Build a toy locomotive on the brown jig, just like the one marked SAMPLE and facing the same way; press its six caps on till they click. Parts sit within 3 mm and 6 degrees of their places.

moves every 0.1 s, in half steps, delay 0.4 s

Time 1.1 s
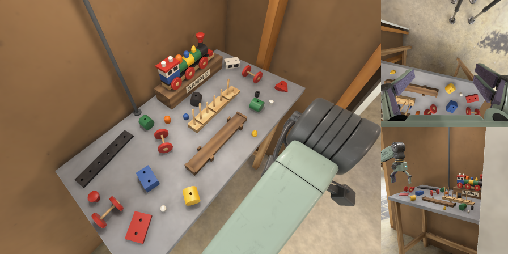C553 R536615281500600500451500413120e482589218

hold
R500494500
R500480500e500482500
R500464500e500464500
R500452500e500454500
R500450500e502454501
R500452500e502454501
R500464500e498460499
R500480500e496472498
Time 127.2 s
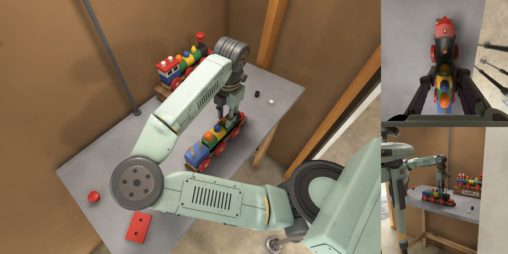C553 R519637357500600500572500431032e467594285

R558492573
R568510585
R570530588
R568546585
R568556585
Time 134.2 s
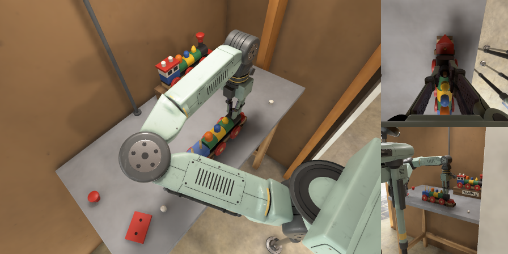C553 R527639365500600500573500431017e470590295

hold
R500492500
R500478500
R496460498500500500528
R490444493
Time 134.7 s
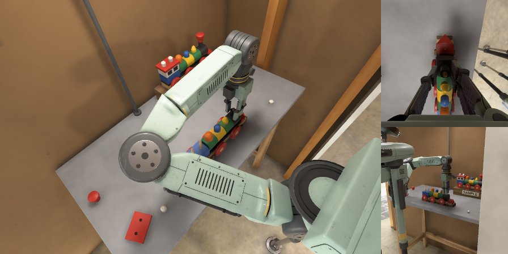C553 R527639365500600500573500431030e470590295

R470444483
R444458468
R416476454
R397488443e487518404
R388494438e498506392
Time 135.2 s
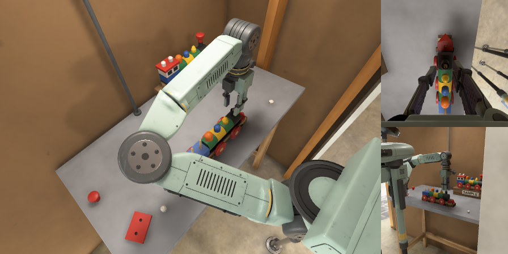C553 R524629364500600500572500431045e471587292

R386496437e503506394
R390500437e513498402
R390506439e515504411
R386514437e522498415
R388526438e522502424
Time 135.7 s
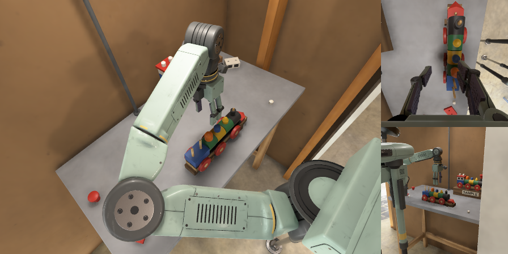C553 R497625349501600500572500431058e469590267

R388534438e516518436
R395536442e519506447
R395536442e520500454
R393534441
R393534441
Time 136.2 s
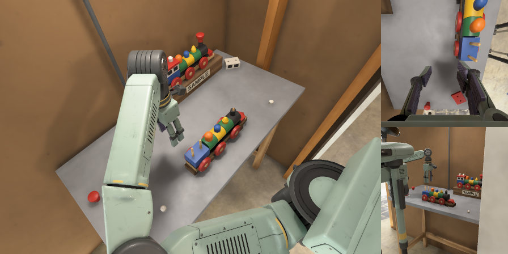C553 R470629335501600500572500431058e472590249

R390538439
R391536440
R391536442
R392536443
R398536445
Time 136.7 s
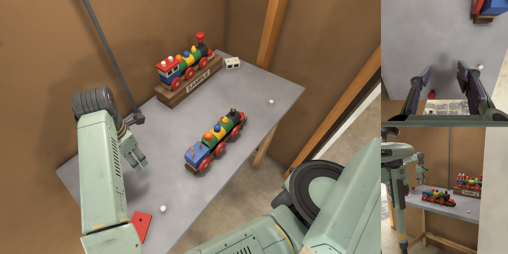C553 R439639317501600500572499431058e475597237

R413530455
R434522467
R461514481
R481506493
hold
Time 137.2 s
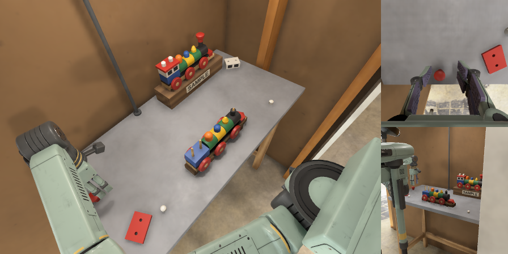C553 R412648303501600500572499431058e473603239

R498500504
R499500502
hold
hold
R500510500
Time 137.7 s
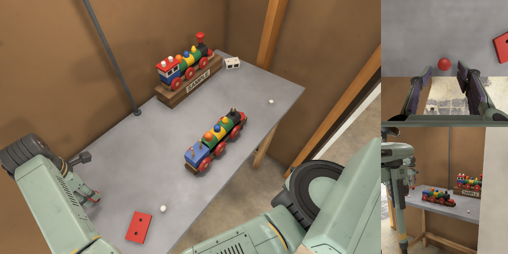C553 R406649300500600500572500431058e472604240

R500522500
R500536500
R500544500
R500540500
R500528500502500501467
R500516500
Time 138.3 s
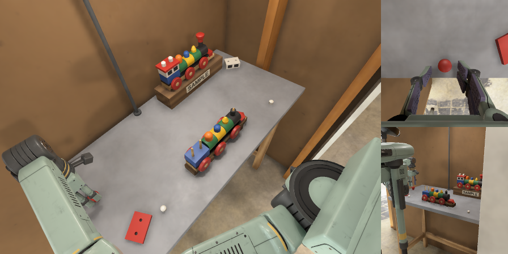C553 R406652300500600500572500431058e472605240

R500510500500500500500
hold
hold
hold
hold
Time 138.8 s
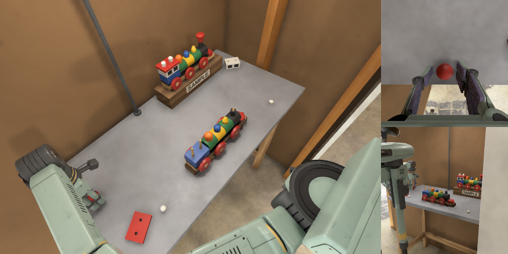C553 R406660300500600501573501431050e472609238

hold
hold
hold
R504486502
R511472505
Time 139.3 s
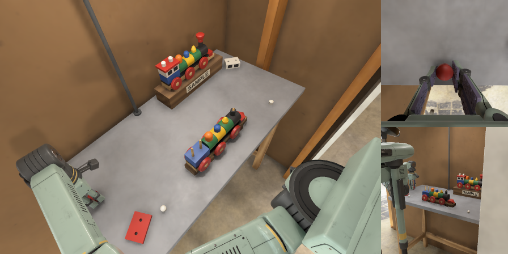C553 R406661300500600500572500431034e472609239

R533464519
R557464533
R583462545
R601460554
R609458560
R611456564
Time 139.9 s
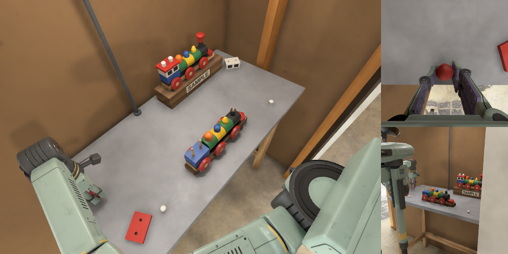C553 R411655303499600500572501431034e473607238

R612458562
R610458561
R612458562
R608458562
R611458564
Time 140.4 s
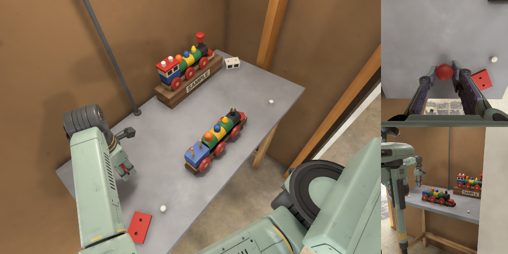C553 R438644317499600500573501431034e475600236

R612458562
R612456562
R611458564
R613466565
R615476565e486484587
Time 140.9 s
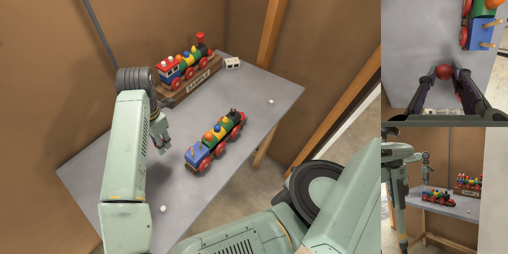C553 R471632335499600500573501431034e474588246

R615486565e486494596
R615492565e486504609
R611496564e495498609
R603500557e499510611
R586504547e503510593
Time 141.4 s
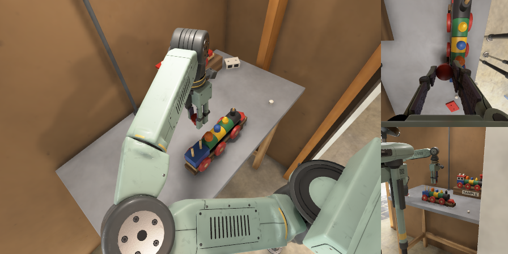C553 R501624351499600500573500431034e473580267

R559506534e508504562
R531504518
hold
R501500503
hold
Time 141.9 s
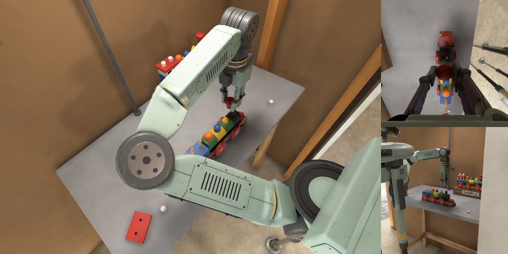C553 R525624364500600500573500431034e474581292

hold
hold
hold
R501510498
R501520498
R500522500
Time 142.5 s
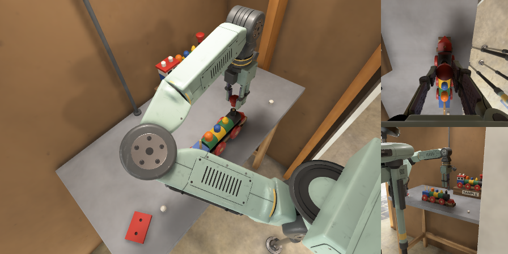C553 R527625365500600500573500431034e474581294

R498518499
R498518499
R500518500
R500516500
R500514500
R500514500
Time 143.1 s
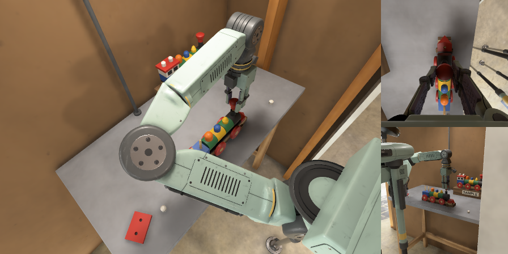C553 R527629365500600500573500431034e473582293

hold
hold
hold
R500508500
R500504500
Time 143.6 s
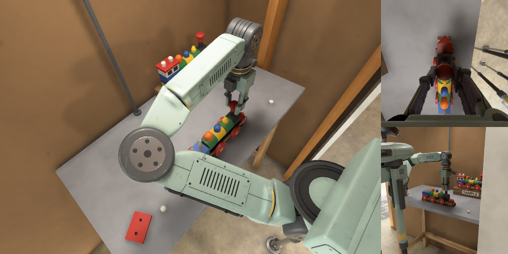C553 R527631365500600501573500431034e473583293

R500504500500500500500
hold
hold
R500500500
hold
hold
hold
R500500500500500500512
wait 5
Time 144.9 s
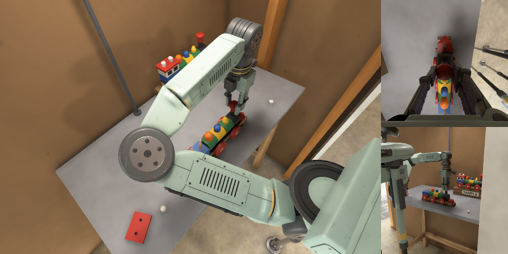C553 R527631365500600501573501431038e473583293

R500498500
R500490500
R500476500
R500460500
R500456500
R500468500
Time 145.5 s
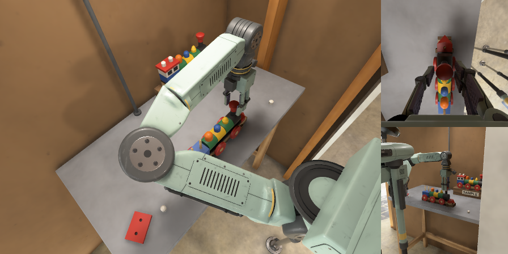C553 R527630365500600501573501431046e473583293

R500484500
hold
hold
hold
B501499500
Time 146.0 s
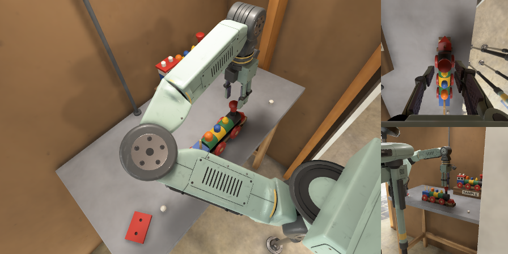C553 R527622365500600501572501431046e474580293

B503493500
B506484500
B510475500
B513468500
B514465500
B514464500
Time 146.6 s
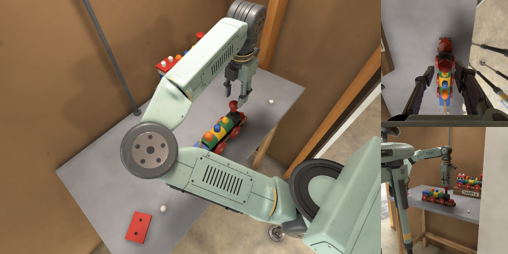C553 R527622366500600501573501431046e475580294

B512468500
B510474500
B507482500
B504491500
hold
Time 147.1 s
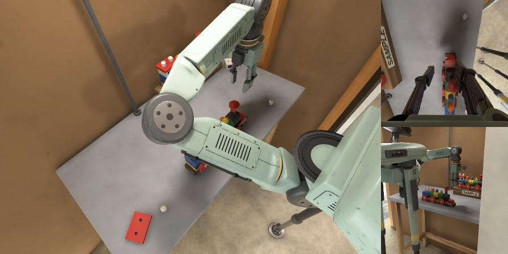C553 R534622384500600501573501431046e481580310

R499500497500500500500
hold
hold
hold
hold
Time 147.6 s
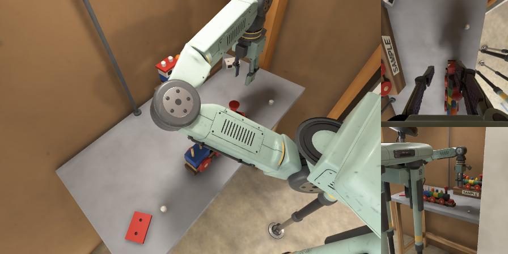C553 R537622390500600501573501431046e485579319

R501504512500502500526
R500510527500506500500
R502520550500514500500
R502528572500520500500
R502538595500526500500
R502544608500528500500
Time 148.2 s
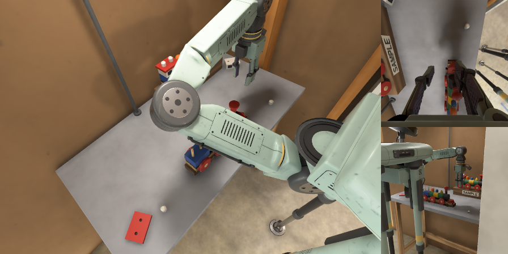C553 R537622391500600501572501431046e485580319

R503544613502530501500
R504546618502532501500
R504546618502530501500
R504546618503530499500
R502544614504530500500
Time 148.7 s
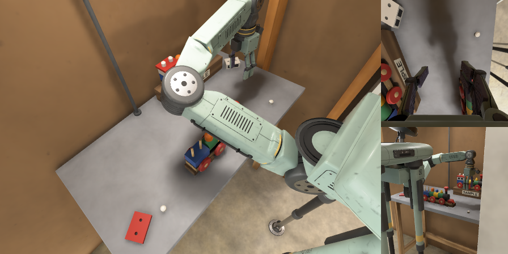C553 R538630411500600499558499419072e488585337

R503546617504532502500
R502542608504530502500
R504538596504526502500
R501528574504518500500
R501520552504512500500
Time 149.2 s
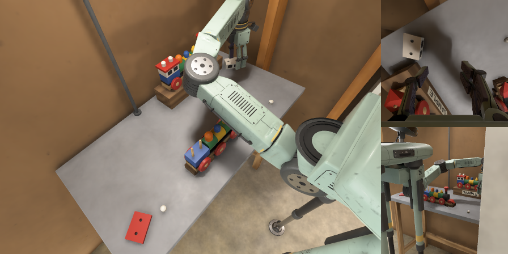C553 R539643445501600499531499405072e505597366

R500510527502508501500
R499502511502504501500
hold
hold
hold
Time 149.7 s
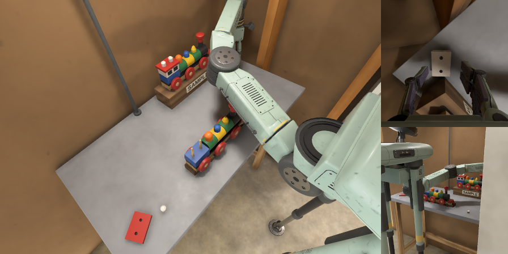C553 R540651464501600499514499401072e517602377

R502508501
R500520500
R499536502
R497544501
R500540500
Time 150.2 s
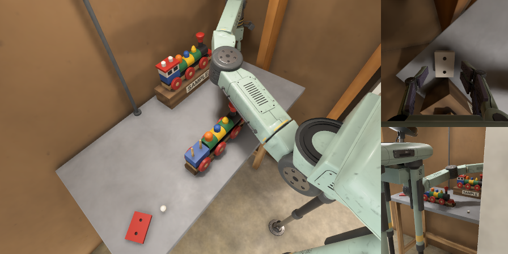C553 R540651465500600500512500401072e519602378

R500528500500500500467
R500516500
hold
R500502500
hold
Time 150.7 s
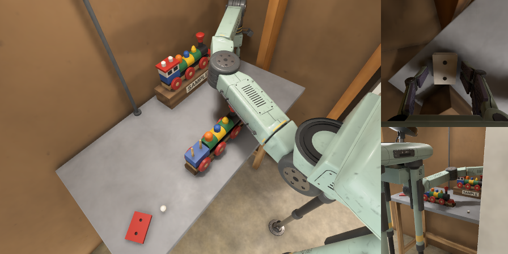C553 R540660465500600500512500401072e517606378

hold
hold
hold
hold
hold
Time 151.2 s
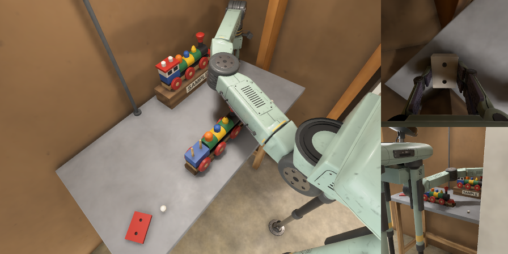C553 R540662465500600500512500401050e517607378

R500488500
R500470500
R500442500
R500420500
R497412496
R496422489500498500500
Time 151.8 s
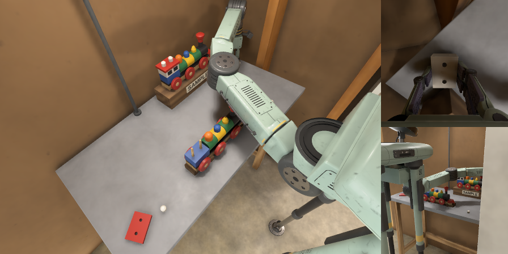C553 R540659465500600500512500401049e517606378

R490448466500494500500
R480468441500492500500
R471480414500488500500
R464484396498484499500
R462484383498482499500
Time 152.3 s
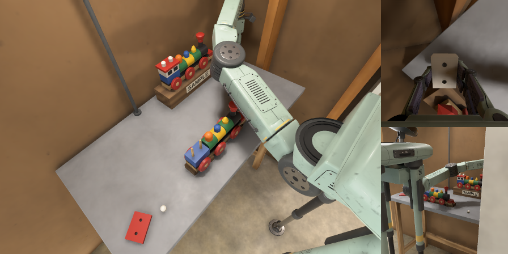C553 R539640462500600500514500401049e517596376

R459482380498482499500
R462482379496484498500
R461484380496484498500
R462484383496482498500
R461484380496482498500
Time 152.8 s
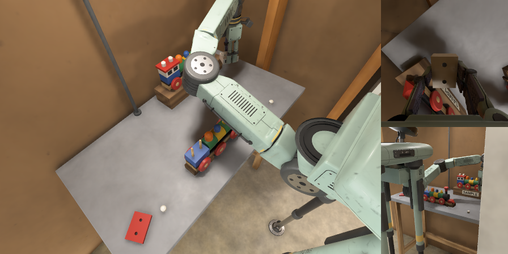C553 R531636439499600502526502403049e499592358

R461484380498482499500
R461484380498482499500
R462484383496484498500
R461484380496482498500
R460484382498482499500
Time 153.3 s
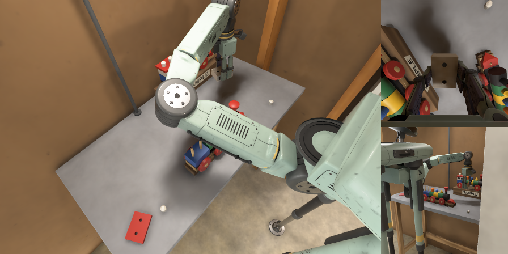C553 R520631407500600501540501408049e484588330

R461484380497482501500
R463484381498484499500e519506376
R461484380498484499500e538492365
R461484380498482499500e547496369
R463486381498482499500e563490373
